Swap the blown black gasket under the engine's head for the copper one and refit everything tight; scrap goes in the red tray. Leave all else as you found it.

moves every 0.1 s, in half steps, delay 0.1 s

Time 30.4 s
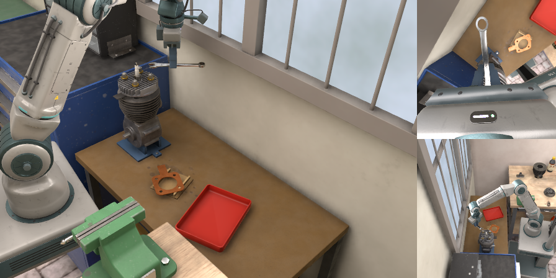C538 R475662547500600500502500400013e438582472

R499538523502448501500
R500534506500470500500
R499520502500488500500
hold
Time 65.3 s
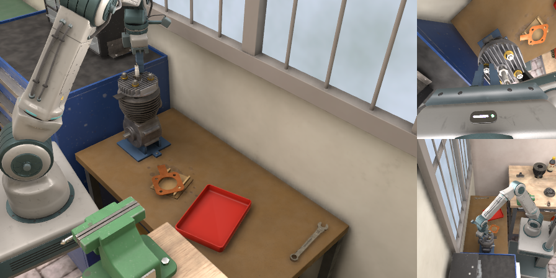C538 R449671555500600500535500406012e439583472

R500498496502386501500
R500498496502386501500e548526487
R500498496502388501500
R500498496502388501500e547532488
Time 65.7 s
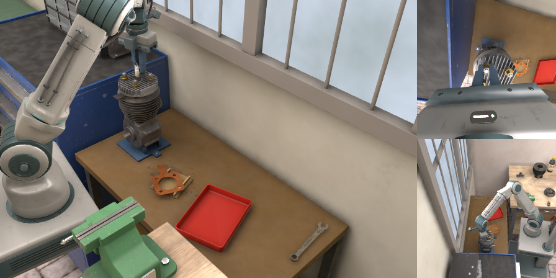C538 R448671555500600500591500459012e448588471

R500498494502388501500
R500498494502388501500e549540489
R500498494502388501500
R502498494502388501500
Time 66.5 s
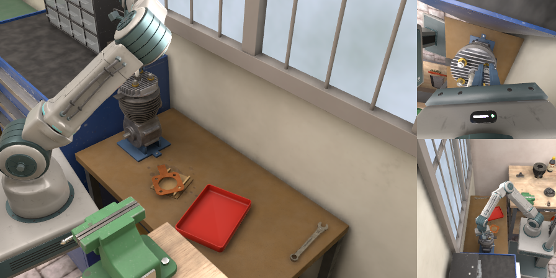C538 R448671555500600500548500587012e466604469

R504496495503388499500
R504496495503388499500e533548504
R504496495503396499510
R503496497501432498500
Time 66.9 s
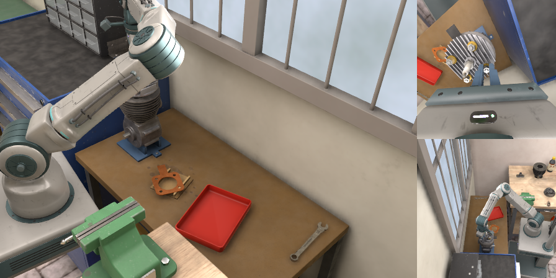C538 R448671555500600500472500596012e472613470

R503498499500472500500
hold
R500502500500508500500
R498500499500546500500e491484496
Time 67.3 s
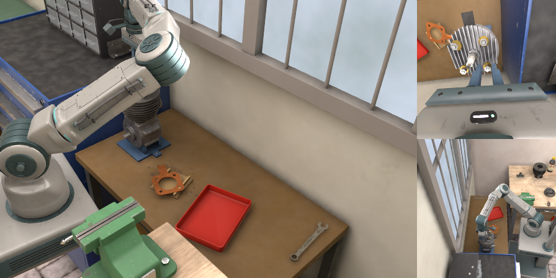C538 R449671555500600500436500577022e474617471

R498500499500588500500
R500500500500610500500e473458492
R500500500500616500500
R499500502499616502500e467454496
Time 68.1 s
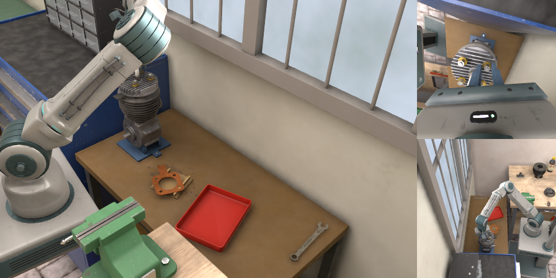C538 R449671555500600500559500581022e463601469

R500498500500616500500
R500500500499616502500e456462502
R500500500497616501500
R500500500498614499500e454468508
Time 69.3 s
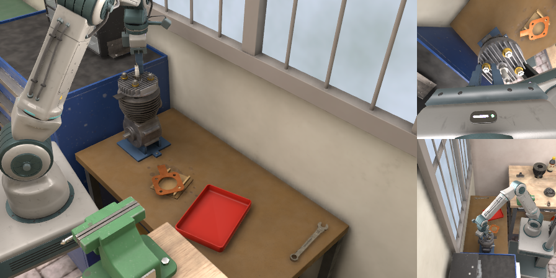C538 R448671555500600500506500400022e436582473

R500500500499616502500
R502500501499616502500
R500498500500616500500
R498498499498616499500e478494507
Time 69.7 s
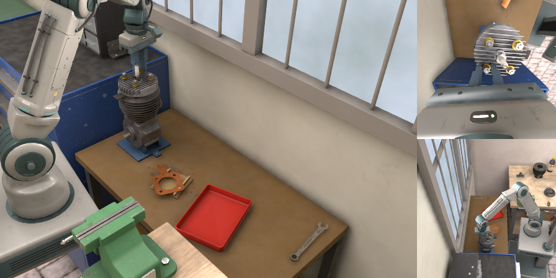C538 R449671555499600500439500421022e430580475

R500500500498608499500
R502502501500570500500
R500500500500528500500
hold
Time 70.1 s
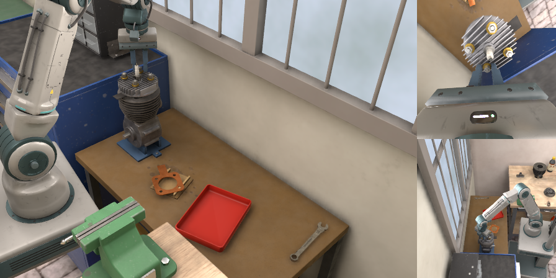C538 R449671555500600500401500486022e426579477

R501500498500500500478
R500500500
hold
hold
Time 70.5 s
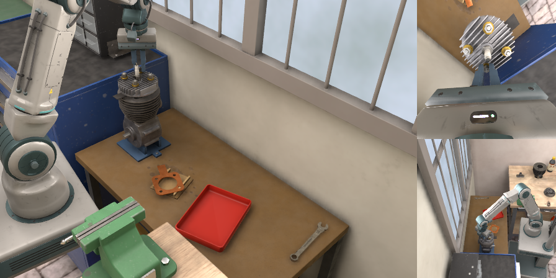C538 R448671555500600500400500491012e425578477

hold
hold
R502500501500454500500
R502500501500408500500
R502500501502386501500
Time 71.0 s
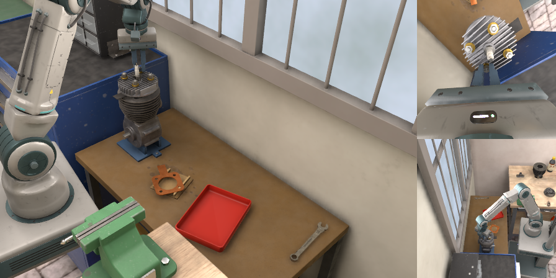C538 R448671555500600500404500471012e426579476

R500500500502384501500e528508487
R500500500503384499500
R500500500502384501500
R500500500502384501500e533510487
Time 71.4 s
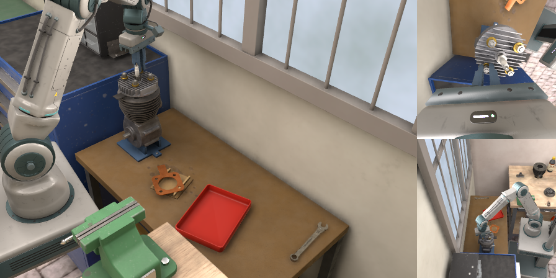C538 R448671555500600500446500416012e431580475

R501498498502384501500
R501498498502384501500e540516486
R499498497502384501500
R499498497502384501500
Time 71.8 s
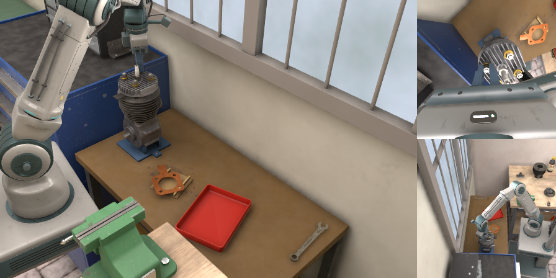C538 R448671555500600500535500406012e438583473

R499498497502386501500e544522487
R500498496502386501500
R500498496502384501500e550530487
R500498496502384501500
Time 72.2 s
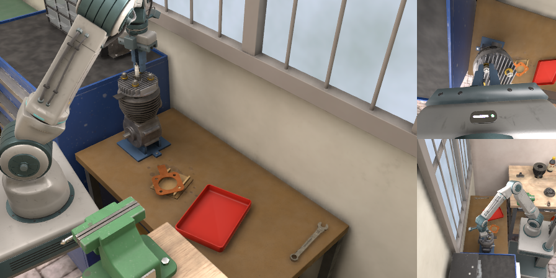C538 R448671555500600500592500460012e446587471

R500498496502384501500
R501498496502384501500e550540492
R501498496502384501500
R502498494502384501500e550546494
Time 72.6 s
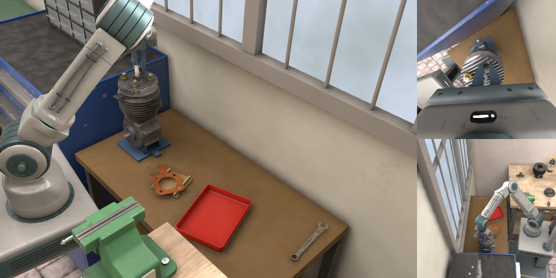C538 R448671555500600500592500540012e456594469

R502498494502384501500
R502498494502384501500e543548500
R502496494500384500500
R502496494501384498500e539550505
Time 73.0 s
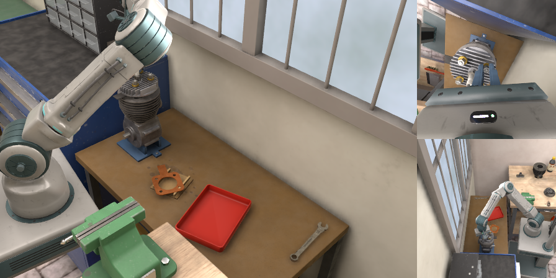C538 R448671555500600500533500594012e465603469

R504496495503386499500
R503496497503386499500
R503496497501392498510e527544508
R503496497500428500500
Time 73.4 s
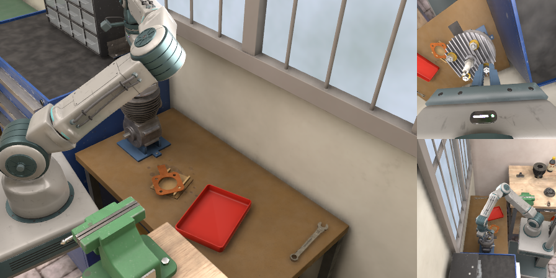C538 R448671555500600500455500589012e472613470

hold
hold
R498502499501508498500
R498502499500546500500
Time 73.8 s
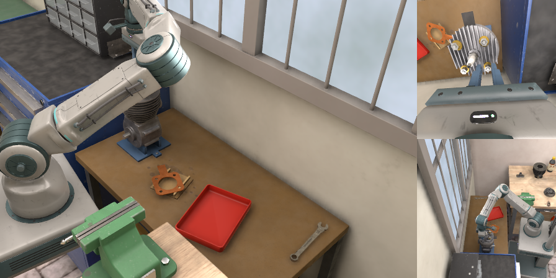C538 R449671555500600500437500578022e475617471

R497500501500586500500
R497500501500610500500e472456494
R498500499500616500500
R500500500499618502500
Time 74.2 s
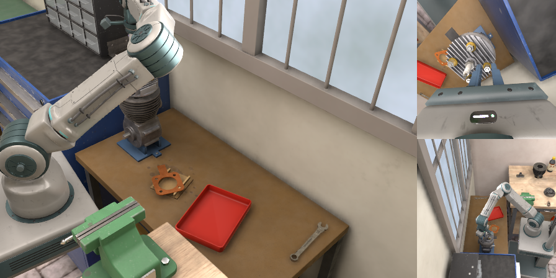C538 R448671555500600500492500600022e471611470

R502498501497618501500e463454496
R500498500497616501500
R500500500500616500500e460458497
R500500500500616500500
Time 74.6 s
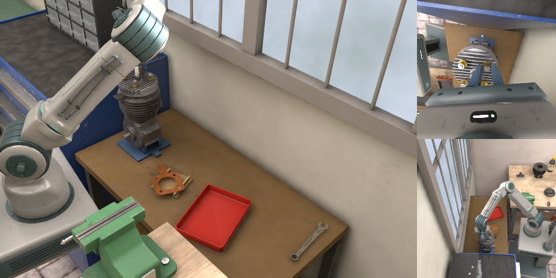C538 R449671555500600500568500574022e463601469

R500500500499616502500
R500500500497616501500e453460505
R500500500498616499500
R500500500498616499500e455466506
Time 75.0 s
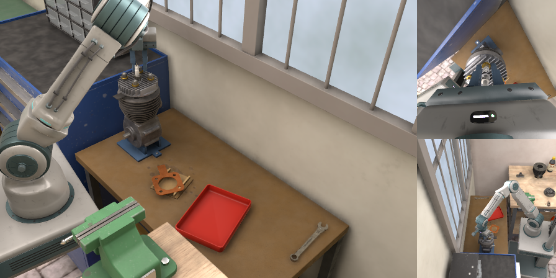C538 R448671555500600500600500501022e454592469

R500500500500616500500
R500500500499616502500
R500500500499616502500e456476509
R500498500500616500500
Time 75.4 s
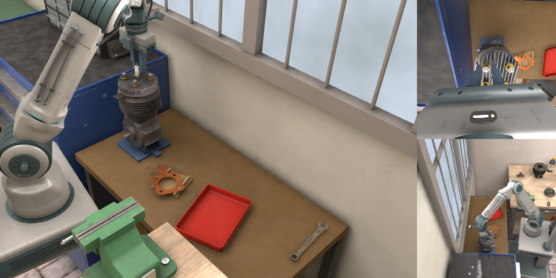C538 R448671555500600500576500435022e444586471

R501500498498616499500e462482509
R500500500498616499500
R500500500499616502500
R500498500500616500500
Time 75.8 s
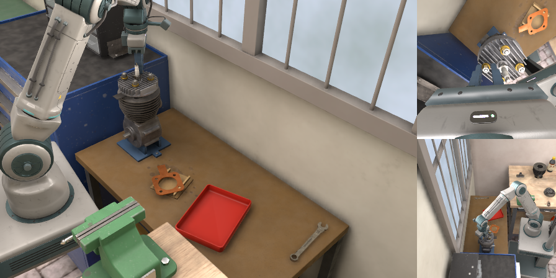C538 R448671555500600500504500400022e436582473

R500498500500616500500e473490509
R499500502500616500500
R502502501499616502500
R498500499499616502500
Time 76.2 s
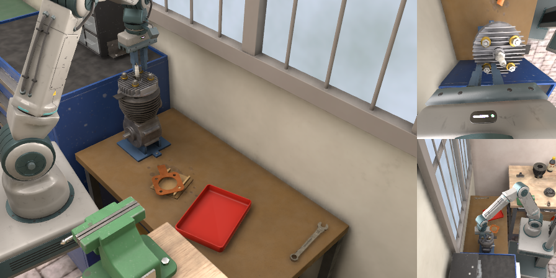C538 R449671555500600500423500436022e430579475

R500500500500608500500
R500500500498570499500e490498503
R500500500500528500500
hold
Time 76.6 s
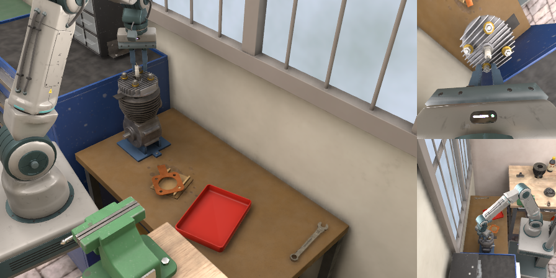C538 R448671555500600500400500493022e425578477

R501498498500500500478
hold
hold
hold
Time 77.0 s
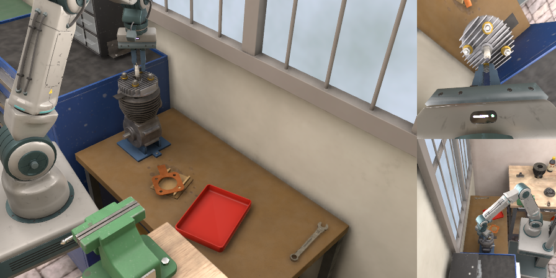C538 R448671555500600500400500493012e425578476

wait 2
R502500501500454500500
R502500501500408500500
R502500501500386500500
R500500500503384499500e528508489
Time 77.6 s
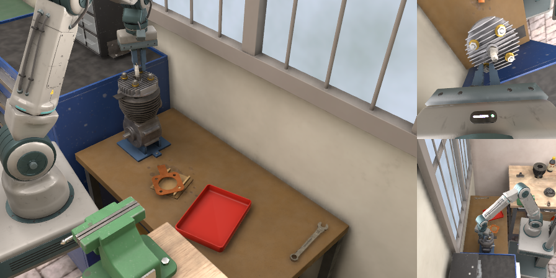C538 R448671555500600500411500455012e427579476

R500500500503382499500
R500500500502382501500
R501500498500384500500
R501500498502384501500e537514489
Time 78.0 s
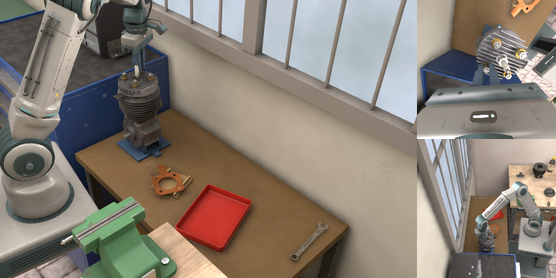C538 R448671555500600500473500404012e432580474

R501500498502384501500
R501500498502384501500e542518486
R501498498503384499500
R501498498502384501500e544522487
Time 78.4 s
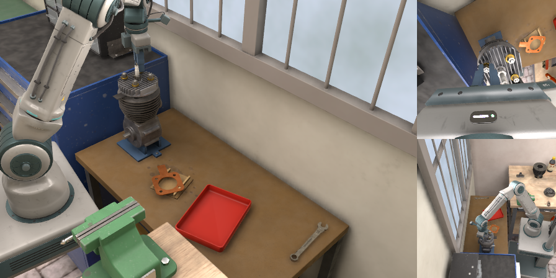C538 R448671555500600500552500414012e440583472

R500498496502384501500
R500498496502384501500e550530487
R501498496502384501500
R501498496502384501500e553538491
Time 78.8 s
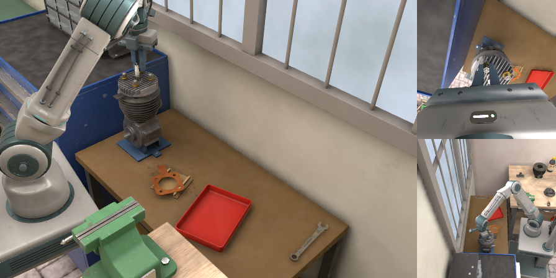C538 R448671555500600500598500479012e448588470

R501498496502384501500
R501498496502384501500e550542494
R501498496503384499500
R501498496503384499500e546546499
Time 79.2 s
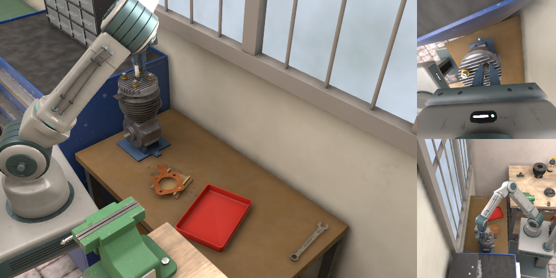C538 R448671555500600500587500549012e458596469

R502498494500384500500
R502498494500384500500
R502498494501384498500e537550504
R504498495503384499500
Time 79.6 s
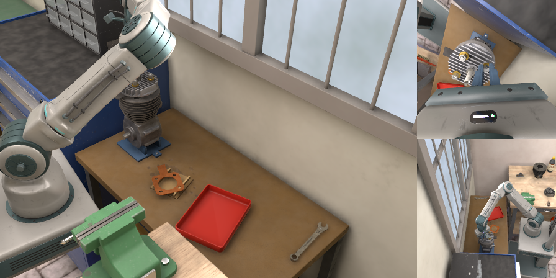C538 R448671555500600500514500599012e467605469

R503496497502384501500
R503496497501390498510e528544506
R503496497501428498500
hold
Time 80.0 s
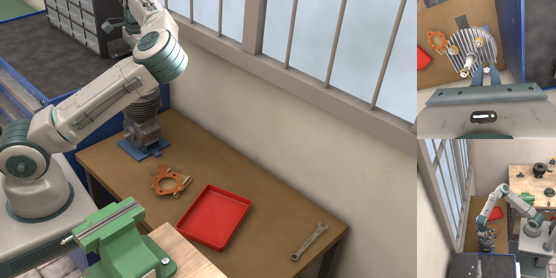C538 R448671555500600500441500581022e473615471

hold
R498502499499508502500
R498502499499544502500
R497500501500586500500e481464495
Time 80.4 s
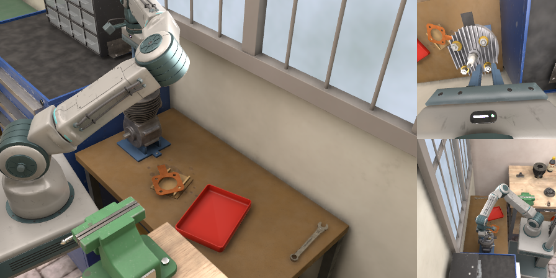C538 R449671555500600500440500580022e474617471

R497500501498610499500
R498500499500616500500e469454492
R500500500500618500500
R501500498499618502500
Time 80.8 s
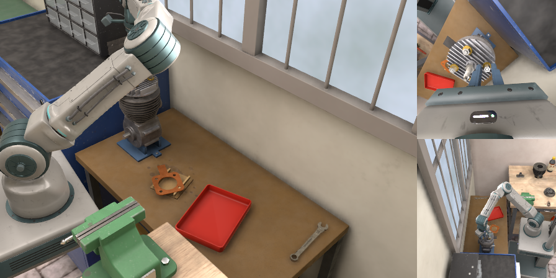C538 R448671555500600500502500600022e469608469

R502498501499616502500e462454498
R502500501497616501500
R500500500498616499500e458458503
R498500499498616499500
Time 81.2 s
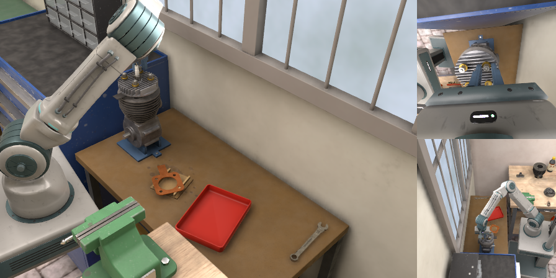C538 R449671555500600500575500567022e461599469

R498500499500614500500
R500500500499616502500e453464505
R500500500499616502500
R502500501500616500500e456472509
